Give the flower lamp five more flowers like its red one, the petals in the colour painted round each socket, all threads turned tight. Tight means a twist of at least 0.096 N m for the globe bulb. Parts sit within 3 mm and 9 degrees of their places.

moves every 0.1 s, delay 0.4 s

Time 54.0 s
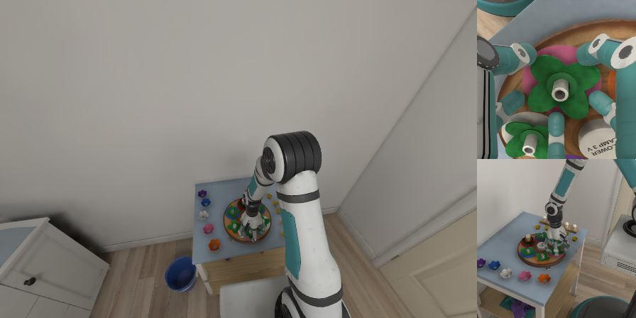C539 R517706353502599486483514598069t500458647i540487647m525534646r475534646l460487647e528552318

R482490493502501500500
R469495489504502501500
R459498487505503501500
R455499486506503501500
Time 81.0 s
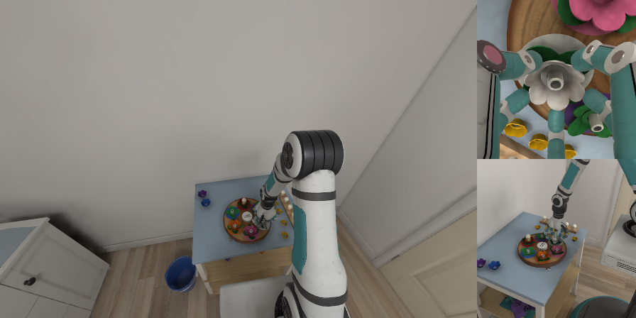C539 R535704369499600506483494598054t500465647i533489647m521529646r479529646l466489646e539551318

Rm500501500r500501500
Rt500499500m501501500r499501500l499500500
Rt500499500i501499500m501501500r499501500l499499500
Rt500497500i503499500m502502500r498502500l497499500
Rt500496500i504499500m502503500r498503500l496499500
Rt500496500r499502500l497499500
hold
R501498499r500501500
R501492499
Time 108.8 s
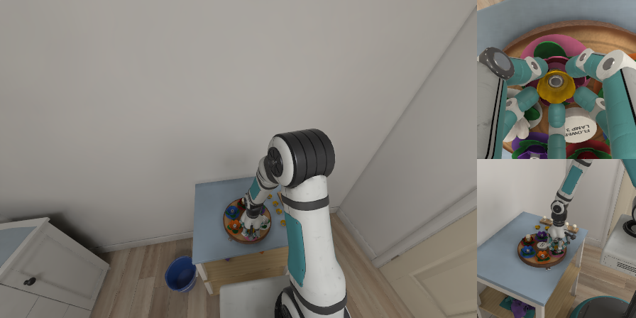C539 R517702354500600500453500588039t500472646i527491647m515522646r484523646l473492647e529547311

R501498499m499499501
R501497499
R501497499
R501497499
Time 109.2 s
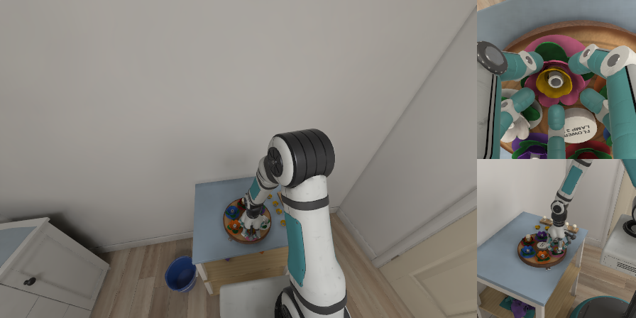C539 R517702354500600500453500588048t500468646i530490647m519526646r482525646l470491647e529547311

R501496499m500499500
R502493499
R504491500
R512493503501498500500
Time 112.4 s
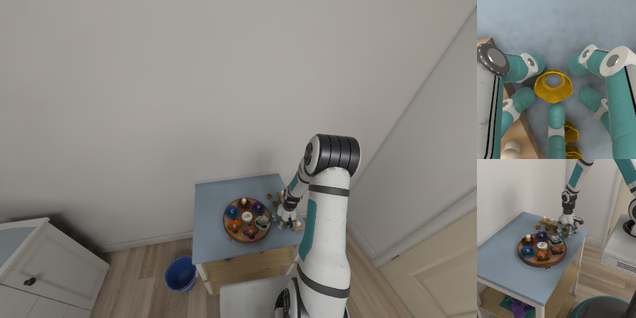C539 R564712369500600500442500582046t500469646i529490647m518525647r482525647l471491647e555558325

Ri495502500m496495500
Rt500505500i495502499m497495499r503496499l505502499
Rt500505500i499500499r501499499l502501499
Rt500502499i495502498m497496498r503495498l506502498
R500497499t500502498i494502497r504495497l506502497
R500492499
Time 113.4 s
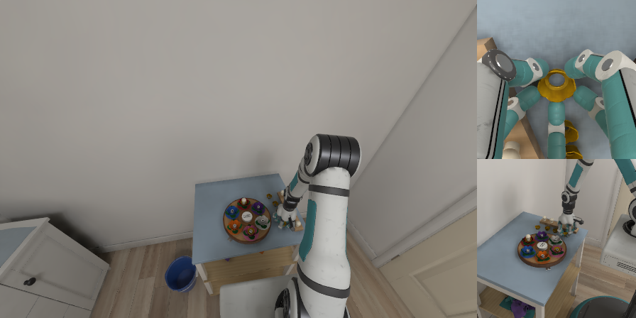C539 R564711369500600500442500582034t500474646i524492647m515520647r486520647l477493647e555557324

R465473498500504500500
R459483498500505501500
R459495499500505501500
R465507499500504500500
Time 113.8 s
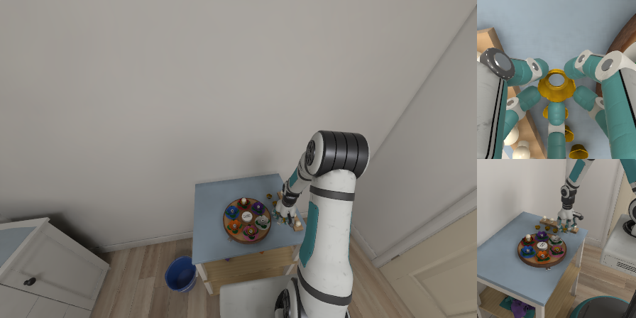C539 R559699369500600500445500583034t500474646i524492646m515520647r486520646l477493646e549549315

R474513499500503500500l504501499
R484513499
R492508499
hold
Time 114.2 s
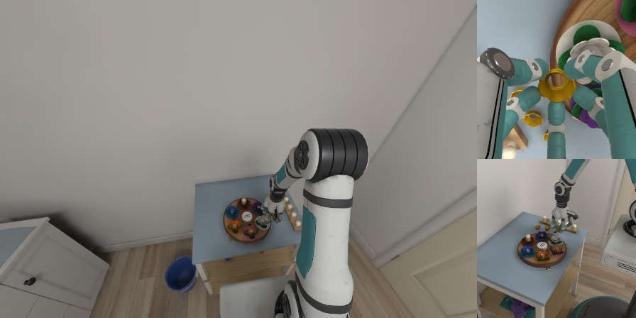C539 R541694369501600500450500587034t500474646i524492646m515520647r486520646l477493646e541547313

R501500499
hold
hold
R501500499500501501500
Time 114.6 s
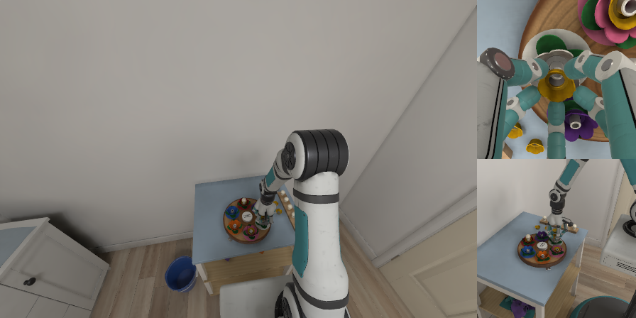C539 R535699369501600500452500588034t500474646i524492646m515520647r486520647l477492647e538549315

R501502499
R502503499
R502504499
R501504499
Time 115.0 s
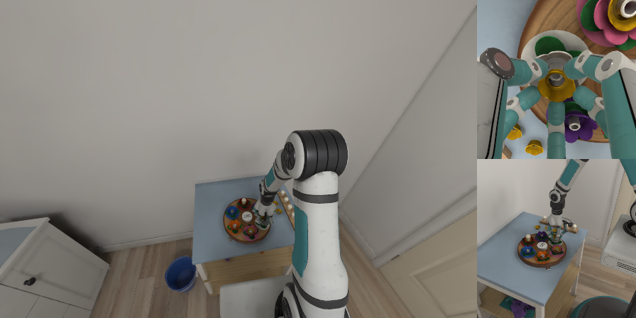C539 R535699369500600500452500588034t500474646i524492646m515520647r486520647l477492647e539549316

R500504499
hold
R501500499t500503499i496501499
R501500499
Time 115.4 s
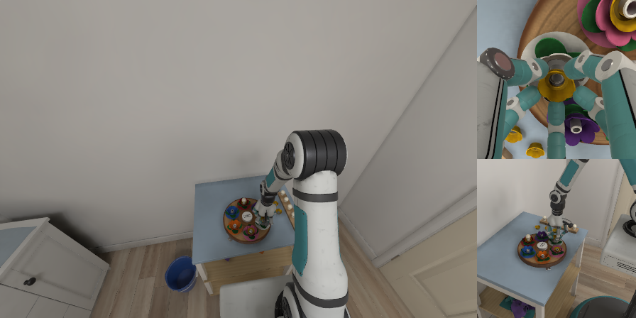C539 R535701369500600500453500588034t500474646i524492646m515520647r486520647l477492647e539550317

hold
Rt500502499i497501499m498497499r502498499l503501499
Rt500501500i499500500m499499500r501499500l501500500
Rt500499500i501500500m500501500r500501500l499500500
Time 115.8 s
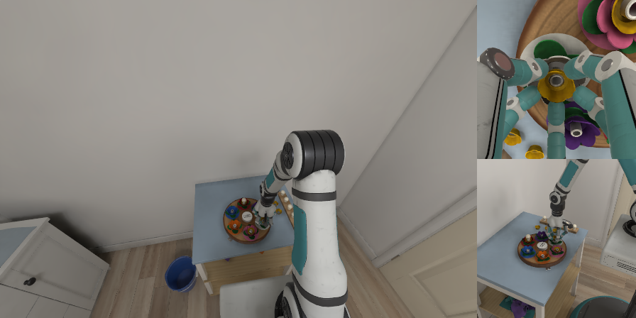C539 R535702369500600500453500588034t500474646i524492647m515520647r486519646l477492647e539551318

hold
Rt500499500i501500500m501501500r499501500l499500500
Rt500498500i501499500
Rt500496500i503499500m502503500r498503500l497499500
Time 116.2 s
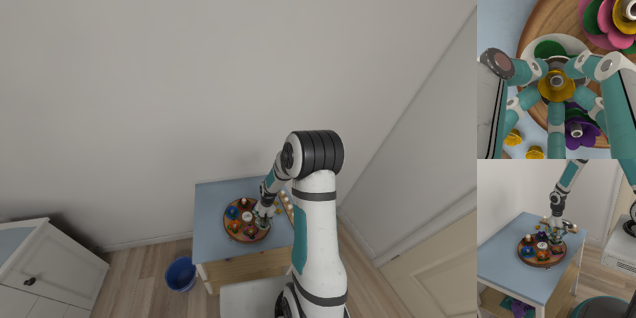C539 R535702369500600500453500588035t500474646i524492647m515520647r485520647l477492647e539551318

Rt500494500i505498499m503504499r497504499l496498499
Rt500494500
Rt500494501i503499500m503504500r498503500l498499500
Rt500500501m501501500l497499500
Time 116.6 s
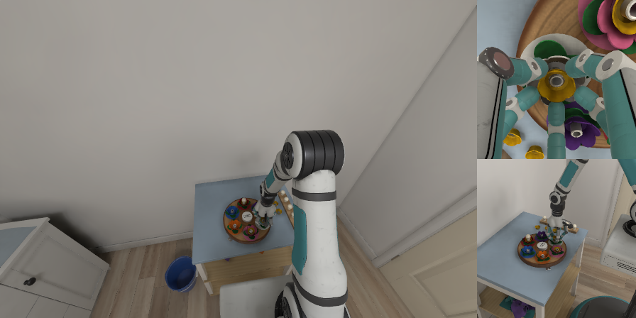C539 R535702369500600500453500588037t500473646i526492647m516521647r485521647l475492647e539551318

Rl498500500
R501498500t500502500
Ri499500500l501501500
R501497499l500500501
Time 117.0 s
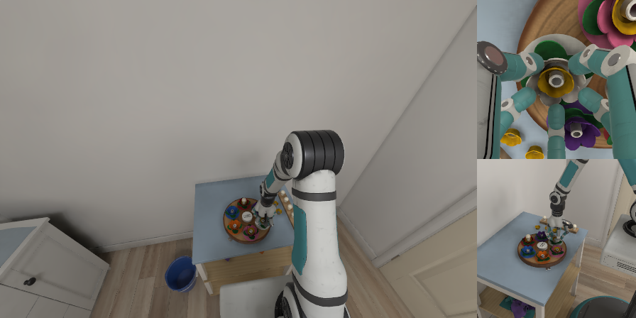C539 R535702369500600500453500588048t500467646i530490646m519525646r482525646l472491646e539551318

R501497499
R501496499
R501493500l500500499
R504490502l500500499
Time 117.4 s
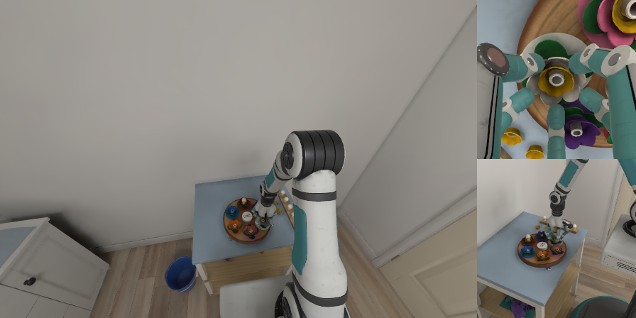C539 R535701369500600500453500588046t500469646i530490647m519525646r482525646l471491646e539551317

R513493508500503500500
R523497515500506500500
R533499522500509500500
R540499527500511500500
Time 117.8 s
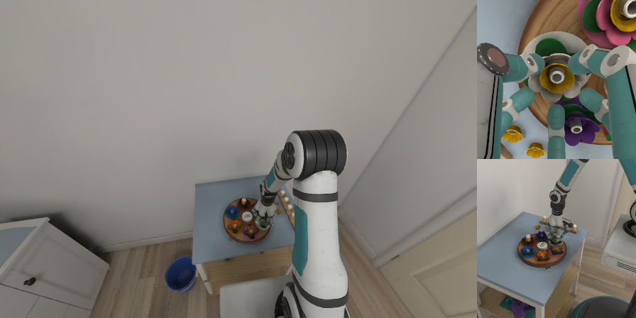C539 R535699369500600500453500588046t500469646i529490646m519525646r482525646l471491647e539549316

R541500528500511500500
R537501526500510500500
R528505519501507500500
R518508511501504499500
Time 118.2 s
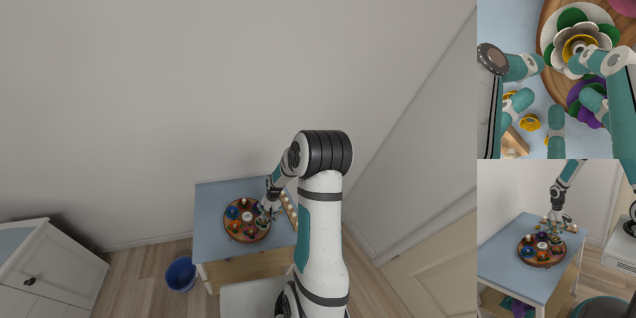C539 R547698377500600500463500593046t500469646i529490646m519525646r482525646l470491646e546552320

R508506505501502499500
hold
hold
R500499498500500500500
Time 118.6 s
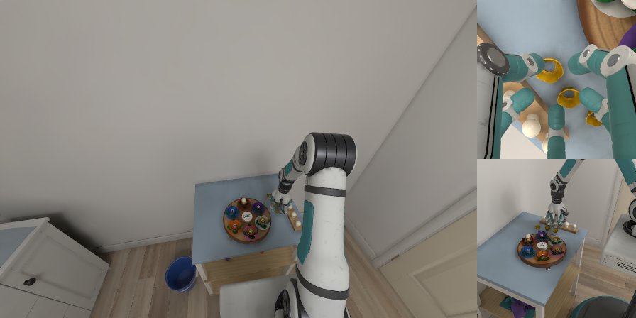C539 R561700387499600500475500597046t500469646i529490646m519525646r482525646l470491646e552558325

R500500499t500501500l501500500
R500506500500499500500t500502499i497501499m498498499r502498499l503501499
R499512500500498500500t500503499i495502499m497497499r503497499l504501499
R499515500500498500500t500499500i500501500m500501500r500501500l499500500
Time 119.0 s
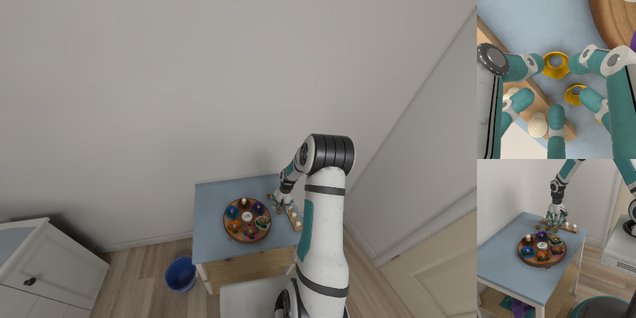C539 R562701388500600500476500597046t500469646i529490646m519525646r482525646l470491646e552558325

R499516500t500502499i497501499m499498499r501498499l503501499
R500515499500499500500t500499501i503499501m501501501r498501501l498499501
R500513499r499501501
R501508499
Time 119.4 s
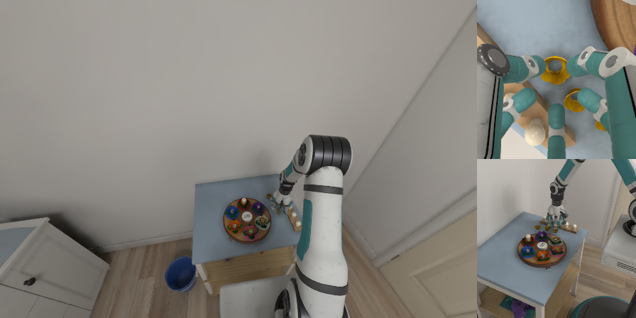C539 R562706388500600500474500597042t500471646i526492646m517524645r484523645l473491646e552561328

R501505499
hold
R500500499
hold
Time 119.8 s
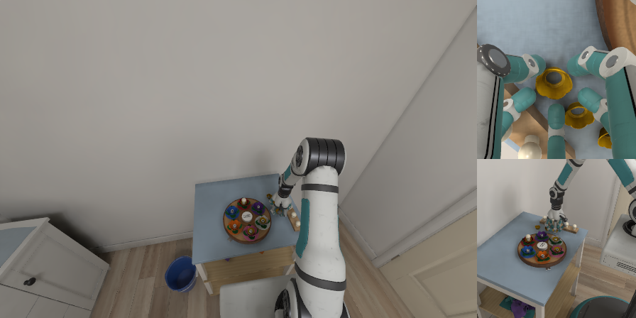C539 R562712388500600500473500596044t500470647i529491647m518525646r482524646l471491646e553565331

hold
Rt500502500i498500500m499499500r501499500l501501500
Rt500505500i495501500m497496500r503496500l504502500
Rt500505500l505502500
Rt500505500i495502500m497496500r503496500l505501500
Rt500504500i495502500m497496500r503496500l505501500
Rt500502499i497501499m499498499r501497499l503501499
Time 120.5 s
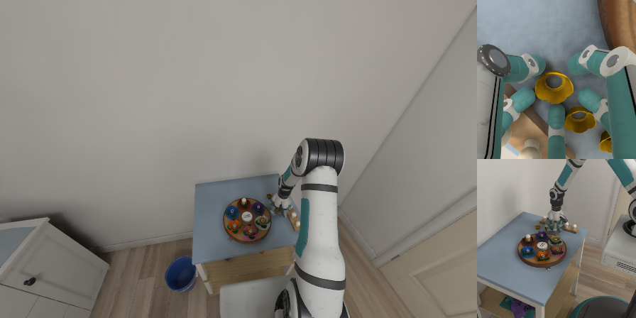C539 R562712388500600500473500596043t500471647i528491647m518524646r483524646l472491647e553565332

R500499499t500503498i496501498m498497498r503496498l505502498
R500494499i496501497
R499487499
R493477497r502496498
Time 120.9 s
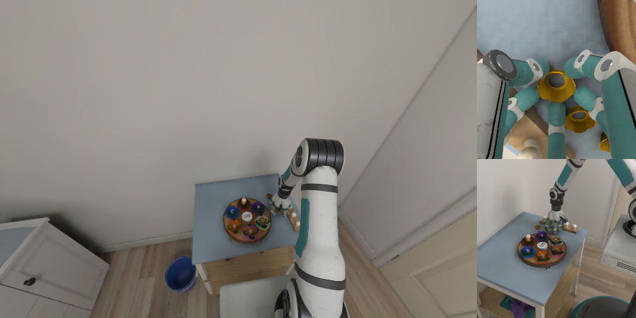C539 R562712388500600500473500596035t500475647i524492647m515521647r485521647l475492647e553565332

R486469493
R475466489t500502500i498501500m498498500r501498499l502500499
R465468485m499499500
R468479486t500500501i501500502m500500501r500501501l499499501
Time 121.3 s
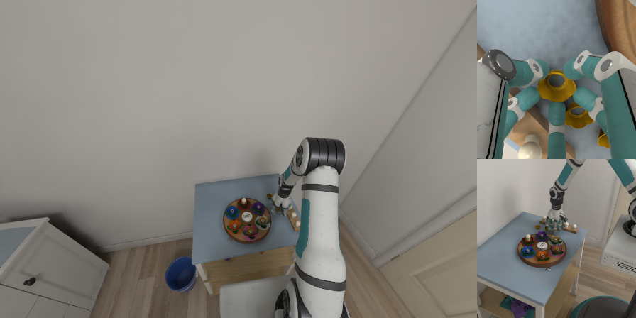C539 R561708388500600500473500596032t500476646i522493646m514520646r486520646l477493647e552561329

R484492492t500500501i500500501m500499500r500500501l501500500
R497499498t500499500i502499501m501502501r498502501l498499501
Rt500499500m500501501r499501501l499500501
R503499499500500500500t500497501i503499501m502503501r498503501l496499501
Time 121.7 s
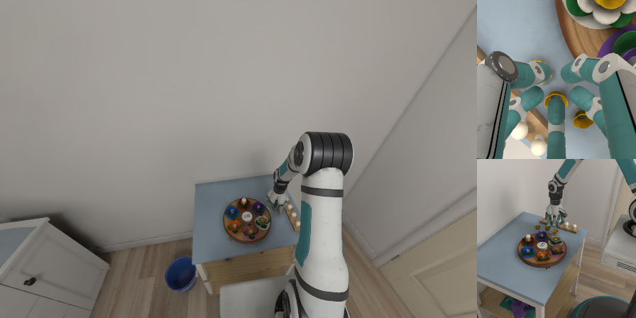C539 R549695383500600500473500596027t500479646i520493645m513517645r488517645l480494645e545552319

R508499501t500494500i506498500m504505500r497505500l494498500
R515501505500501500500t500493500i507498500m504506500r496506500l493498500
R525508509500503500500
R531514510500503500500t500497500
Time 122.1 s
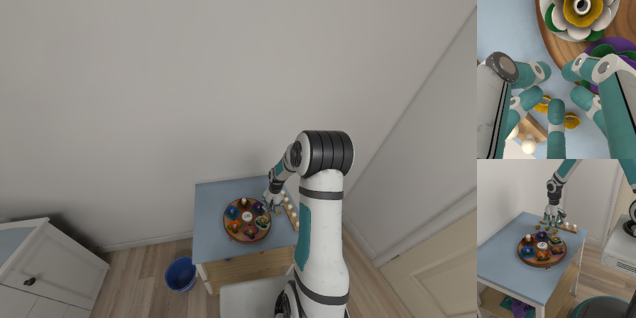C539 R546694382500600500473500596030t500477646i521493646m513519646r486519646l479493646e544552319

R525515508m501501500
R515512505501501500500
R507506502
hold
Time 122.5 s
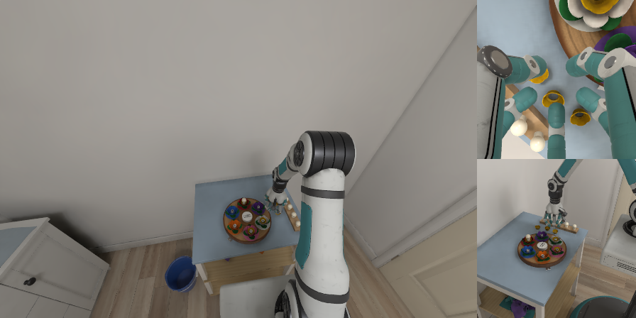C539 R555696385500600500476500597043t500470646i528491646m517524646r483524646l472491646e549555323

hold
R500506499500498500500
R500513499500497500500
R500516499500497500500
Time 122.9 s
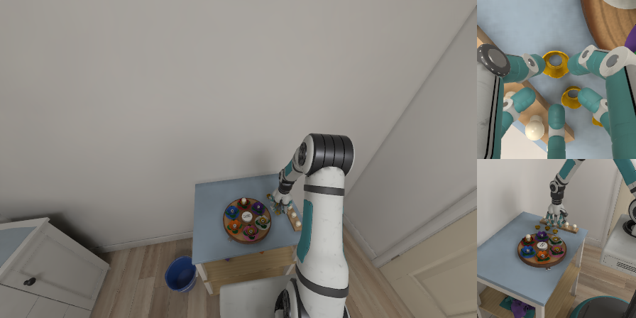C539 R560701387500600500477500597045t500470646i529491647m518525646r482525647l471491646e551558325

R500516499500497500500
R500515499
R500512499
R500508499
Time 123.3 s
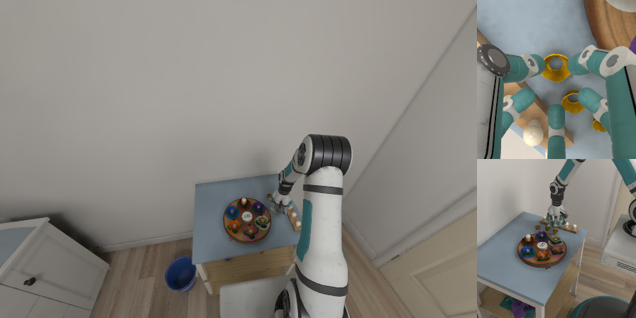C539 R560705387500600500474500597045t500470646i529491647m518525646r482525647l471491646e552561328

R500505499
hold
hold
hold
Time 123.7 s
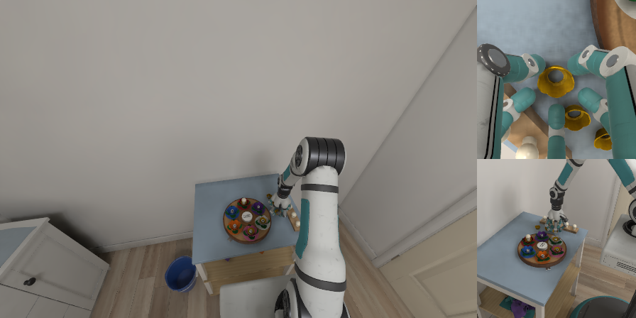C539 R560711387500600500472500596045t500470646i529491647m518525646r482525647l471491646e552564331

Rt500503500i497501500m498497500r502497500l503501500
Rt500505500i495502500m497496500r503496500l504501500
Rr503496500l504501500
Rt500505500i495502500m497496500r503496500l505501500
Rt500501500i499500500m500499500r501499500l501500500
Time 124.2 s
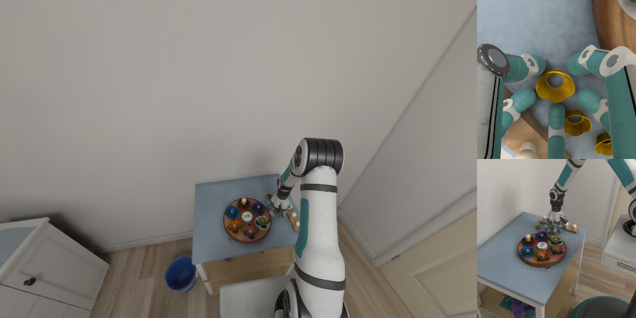C539 R560712387500600500472500596044t500470646i528491647m517524646r483524647l472491646e552564331

Rt500502499i495501498m498496498r503496498l504501498
R500497499t500502498
R500492499
R497483498i497502498m498498499r502497498
R491473495500499500500
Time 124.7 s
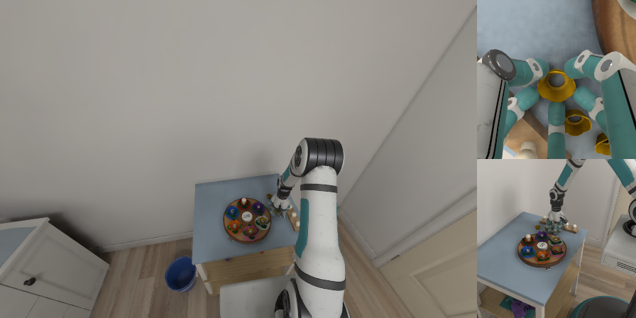C539 R560712387500600500472500596036t500474647i524492647m515521647r485521647l475492647e552564331

R481467491
R471466488500498500500
R463472484
R456482482499498500500
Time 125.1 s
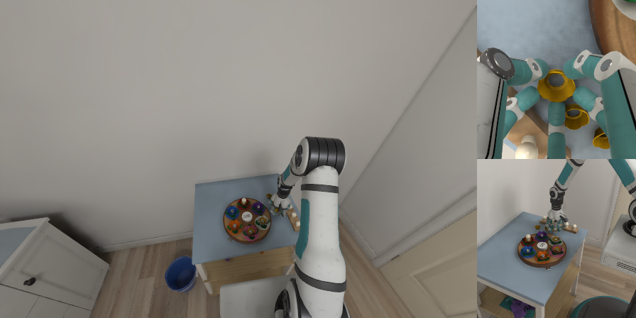C539 R559707387500600500472500596034t500474646i523492646m515520646r486520646l476492646e550560327

R453491481499497501500
R452496480500497501500
R452498480500497501500
R452499480500497501500
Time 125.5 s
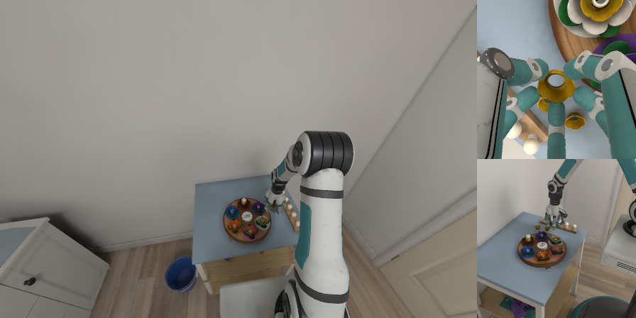C539 R545694381500600500470500595034t500475646i523492646m515520646r485520646l476492646e542551317

R453500480500497500500
R453500480500497500500
R457503481
R463509484500498501500
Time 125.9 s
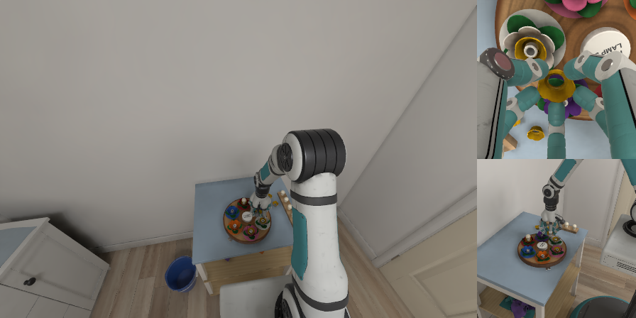C539 R523692373500600500465500594034t500475646i523492646m515520646r485520646l476492646e533548312

R473513489
R483512493500499501500
R492509495
R497503498
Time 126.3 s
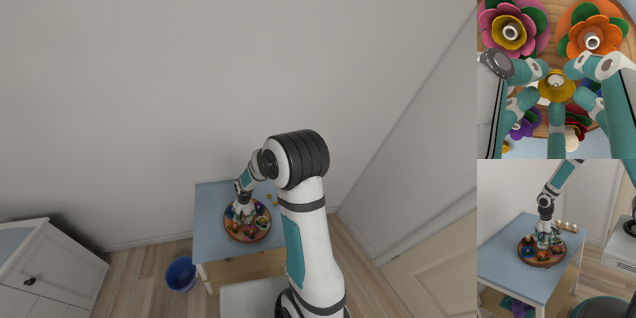C539 R503694365501600500462500592034t500475646i523492646m515520646r485520646l476492646e523548310

hold
hold
hold
hold
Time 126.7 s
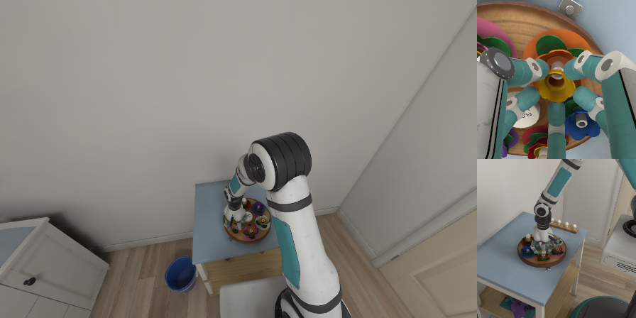C539 R496699362500600500460500592034t500475646i523492646m515520646r485520646l476492646e520550312

R502501499
R502503499
R501504499i497500499r501497499
R501504500
R501503500
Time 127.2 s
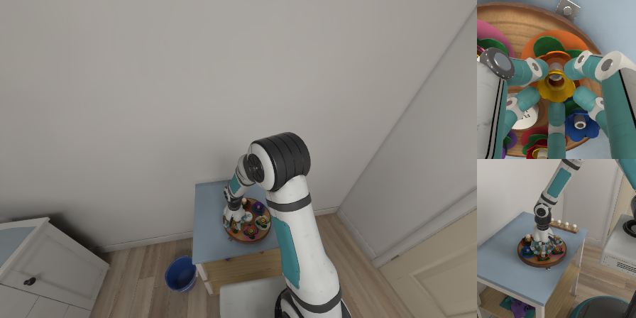C539 R496699362500600500460500592034t500475646i523492646m515520646r485520646l476492646e520551312

R501503499
hold
hold
hold
